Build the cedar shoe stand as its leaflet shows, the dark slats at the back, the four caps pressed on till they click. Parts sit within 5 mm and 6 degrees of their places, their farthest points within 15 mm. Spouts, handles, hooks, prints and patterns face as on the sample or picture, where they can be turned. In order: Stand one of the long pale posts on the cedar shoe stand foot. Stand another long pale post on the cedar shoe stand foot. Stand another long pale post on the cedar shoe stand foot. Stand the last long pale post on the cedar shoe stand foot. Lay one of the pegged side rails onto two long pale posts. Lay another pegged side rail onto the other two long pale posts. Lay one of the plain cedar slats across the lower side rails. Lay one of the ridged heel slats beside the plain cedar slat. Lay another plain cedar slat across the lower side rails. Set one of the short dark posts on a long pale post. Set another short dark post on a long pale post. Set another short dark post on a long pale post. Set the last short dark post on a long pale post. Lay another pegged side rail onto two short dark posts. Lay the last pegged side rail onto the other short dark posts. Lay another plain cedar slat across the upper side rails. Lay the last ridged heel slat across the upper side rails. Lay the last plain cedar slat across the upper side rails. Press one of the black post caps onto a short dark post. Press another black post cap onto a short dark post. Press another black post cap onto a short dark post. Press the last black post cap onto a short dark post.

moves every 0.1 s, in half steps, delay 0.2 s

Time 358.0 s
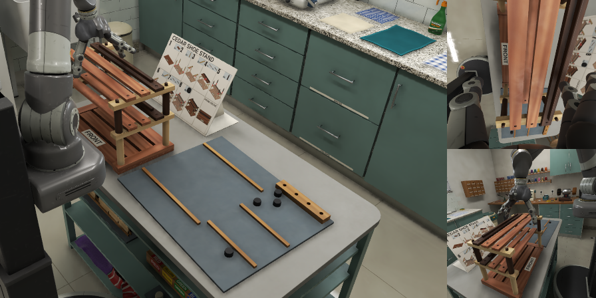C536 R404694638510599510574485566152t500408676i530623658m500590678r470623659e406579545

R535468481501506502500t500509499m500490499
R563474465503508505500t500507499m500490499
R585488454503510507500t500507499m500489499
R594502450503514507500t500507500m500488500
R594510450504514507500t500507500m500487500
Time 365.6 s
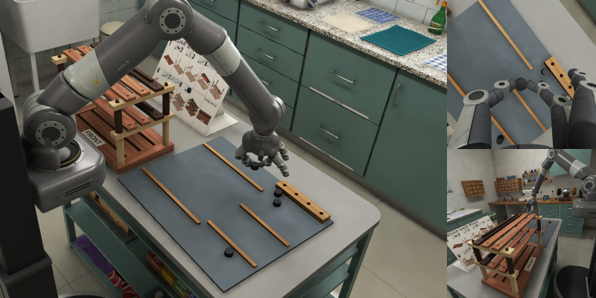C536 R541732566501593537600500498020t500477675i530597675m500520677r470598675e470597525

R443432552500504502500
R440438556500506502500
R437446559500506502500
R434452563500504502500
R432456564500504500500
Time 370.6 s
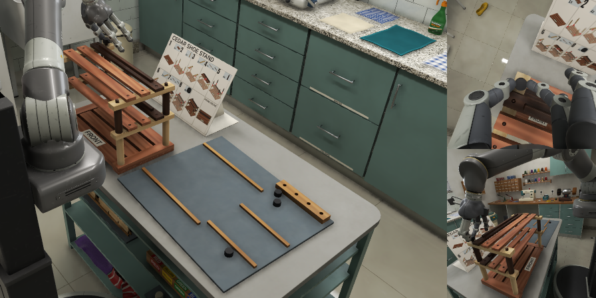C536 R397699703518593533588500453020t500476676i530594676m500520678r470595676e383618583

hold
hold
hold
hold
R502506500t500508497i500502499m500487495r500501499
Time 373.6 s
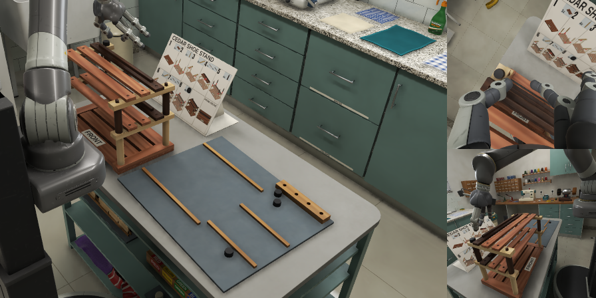C536 R411693692509593536596501473035t500469676i530620661m500528678r470622660e392603574

R584506437494466501500i500505496r500502498
R584506437492466500500i500503497
R584506439492466500500
R582506439494466501500
R582506439494466501500
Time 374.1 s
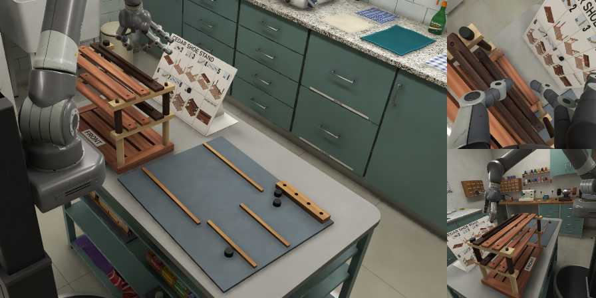C536 R436694673497595531600500510036t500469676i530624657m500528678r470622659e414592563

R584506439494466499500
R584508439492466498500
R582506439492466498500
R582506439494466499500
R584506439495466497500
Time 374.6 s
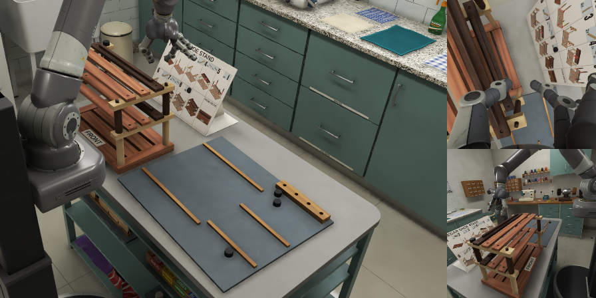C536 R457696657490597524592500539036t500469676i530625657m500528678r470623659e426590558

R584506439495466497500
R582508439495464497500
R582508439495464497500
R582506439495466497500
R582506439497466495500
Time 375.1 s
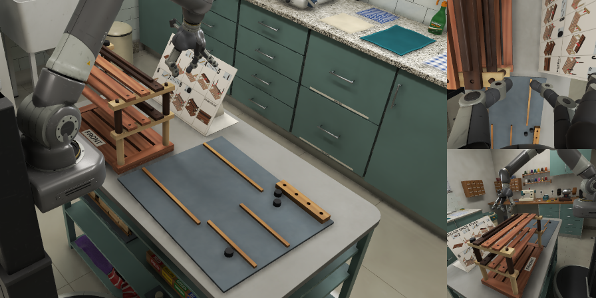C536 R480698640486598515574500567036t500469676i530625657m500528678r470623659e439591553

R582508439497466495500
R582508439495466495500
R582510439495466495500
R580514438497466495500
R582514439497466493500
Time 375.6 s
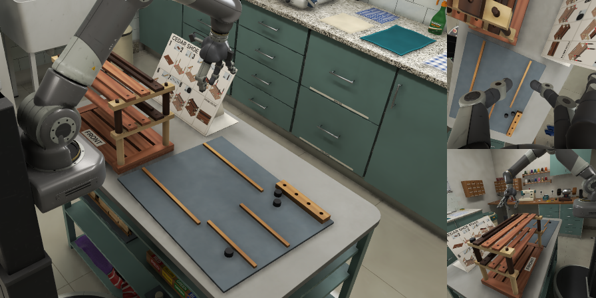C536 R502700623486599507548500588036t500469676i530625657m500528678r470623659e450594549

R582518439497466493500
R580522440499468494500
R580526440499468494500
R580528440499466494500
R578534440499466494500
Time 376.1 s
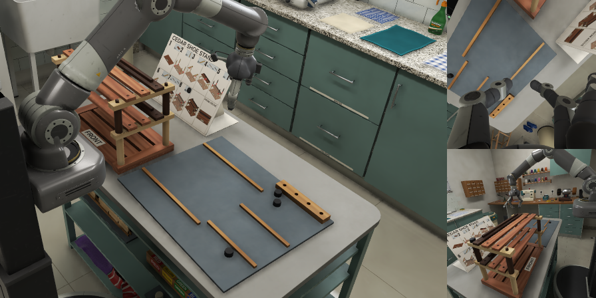C536 R527706604490600502514500599036t500469676i530625657m500528678r470623659e464601543

R575540441499468494500
R574544445499470494500
R572550447499470494500
R568558448501472494500
R563566451501474494500
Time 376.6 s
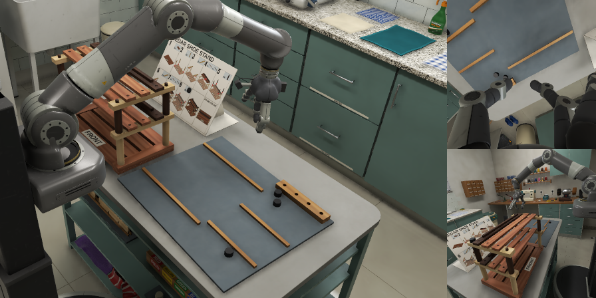C536 R546716589495600499485500599036t500469676i530625657m500528678r470623659e473608539

R557572456501476494500
R550580462501480496500
R545586467501482496500
R535592473501486496500
R525596479501490496500
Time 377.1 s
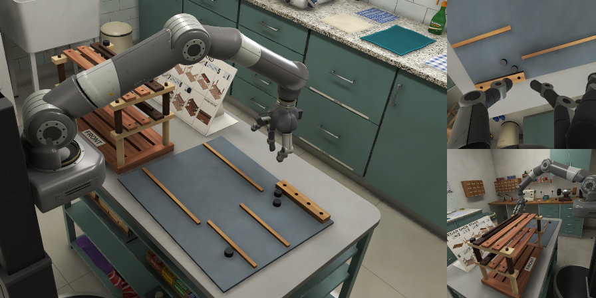C536 R562736577498600499463500593036t500469676i530625657m500528678r470623659e485622534

R517592488501492496500
R510582492
R505562495502498499500
R502540499
R500518500
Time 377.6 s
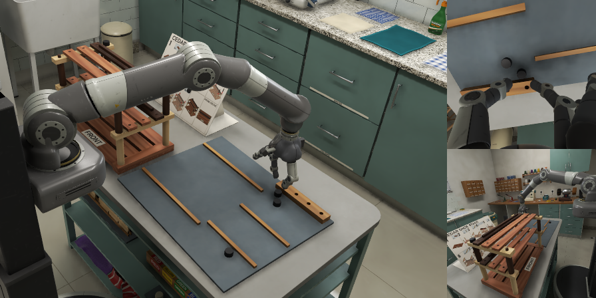C536 R568761572500600499455500590036t500469676i530625657m500528678r470623659e493639534

hold
hold
hold
R498508501
R498518501
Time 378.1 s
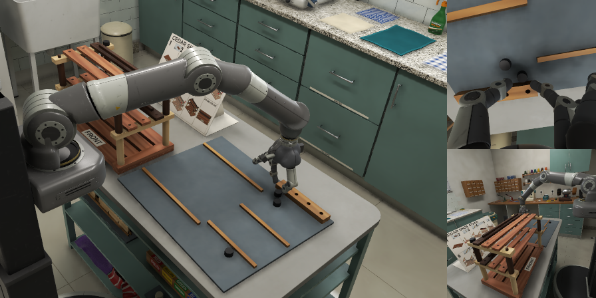C536 R568764572500600500455500589036t500469676i530625657m500528678r470623659e494643533

R500528502498500500500
R500532502
R500528502
R500520500
R500510500
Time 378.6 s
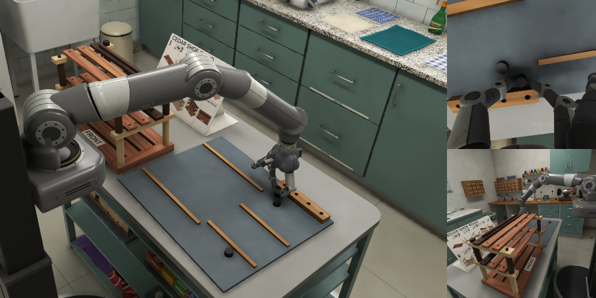C536 R568770573500600499455501589036t500469676i530625657m500528678r470623659e494647535

hold
hold
Rt500504500m500496500r500502498
hold
Rt500504500m500495500
Rt500504500m500495500
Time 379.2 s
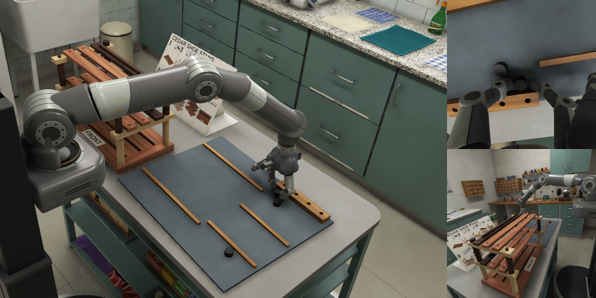C536 R568772573500600500455501589034t500470676i530625657m500528678r470623659e495649535

Rt500504500m500495500
Rt500504500m500495500
Rt500502500i500499501m500496499
R500502498t500507497i500494505m500487495r500499500
Rt500512495i500493506m500479491r500496504
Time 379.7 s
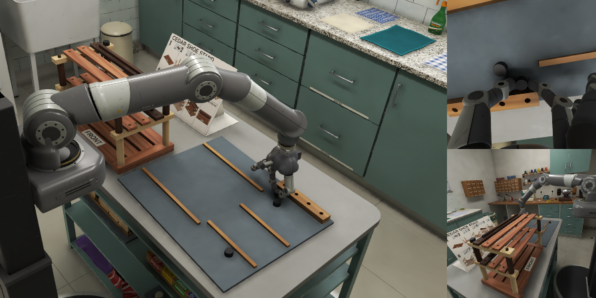C536 R568772573500600500455500589025t500475676i530625657m500523679r470622659e495649535

Rt500514495i500492506m500477491r500493506
R500498500t500514495i500492506r500493505
R500486500i500492506r500493505
R500468500i500492505r500493504
R500442502i500492505r500493504
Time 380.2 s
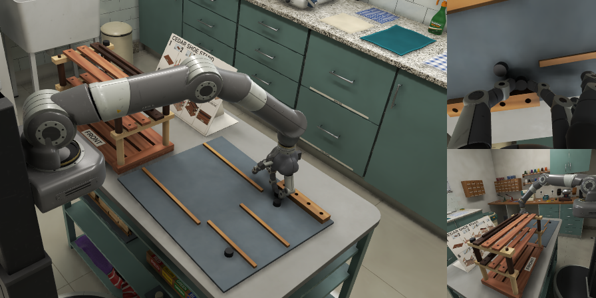C536 R568772573500600499455501589021t500476675i530616664m500521677r470614666e495649535

R495422503i500492505r500493504
R490408506i500492505r500492505
R484400507i500492505r500493504
R477398511500500502500i500493504
R470400514
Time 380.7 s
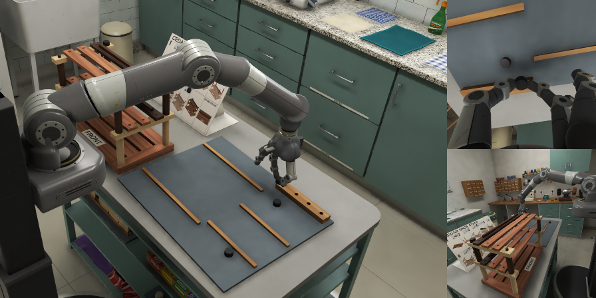C536 R567755573501600500455501589021t500476675i530603672m500521677r470603673e492635534

R463404518500502502500
R458408521i500499500r500498501
R449412525500502502500
R442418530
R435424532500502502500i500498500
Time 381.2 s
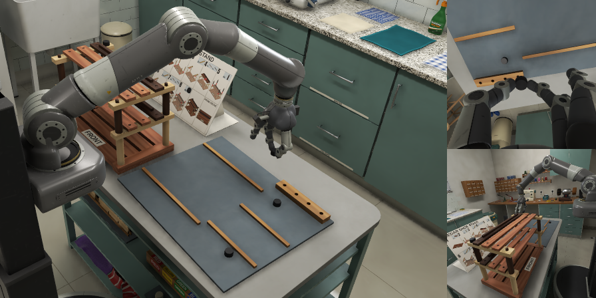C536 R557726578501600500456500590021t500476675i530596676m500521677r470598675e479611532

R429430533
R424438534498502501500
R422444537498504501500
R417450540
R415456540500502502500
